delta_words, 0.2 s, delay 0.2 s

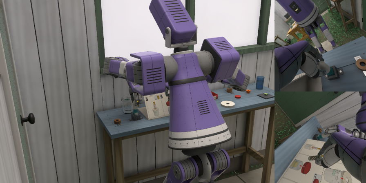R 169 717 1802, -15 90 41, -94 0 -35, 2, tips 15 34 124, 16 58 126, 7 45 62, -10 43 56. L -39 750 1771, 1 100 0, -55 1 83, 23, tips 15 -27 125, 24 -65 125, 7 -65 125, -10 -43 55. Base. Camera 863, -1 36 93, 100 3 0

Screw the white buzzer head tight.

R right 0 close 2t501512497i502487496m500500500r500500500 L right 0 ccw 9 tipleft 1 open 7t500504500i500495500m500495500r500500500 B500500500
